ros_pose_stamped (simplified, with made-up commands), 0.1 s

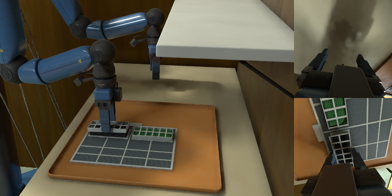R 371 -339 39, 2 -7 -100, -20 -98 6, 54. L 549 55 58, 0 0 -100, 0 -100 0, 94. Base. Camera 428 -1269 546, 6 91 -42, 100 -7 0
right_pose: {position: {x: 0.3708, y: -0.3393, z: 0.0391}, orientation: {x: 0.994, y: -0.102, z: 0.015, w: 0.032}}
right_gripper: {position: 0.0537}
left_pose: {position: {x: 0.5495, y: 0.0549, z: 0.0580}, orientation: {x: -1.000, y: 0.000, z: 0.000, w: 0.000}}
left_gripper: {position: 0.0940}
base: {forward: 0.0000, left: 0.0000, turn_left: 0.000}

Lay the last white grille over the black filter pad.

right_pose: {position: {x: 0.3715, y: -0.3402, z: 0.0352}, orientation: {x: 0.994, y: -0.103, z: 0.015, w: 0.032}}
right_gripper: {position: 0.0509}
left_pose: {position: {x: 0.5495, y: 0.0550, z: 0.0583}, orientation: {x: -1.000, y: 0.000, z: 0.000, w: 0.000}}
base: {forward: 0.0001, left: 0.0001, turn_left: 0.000}
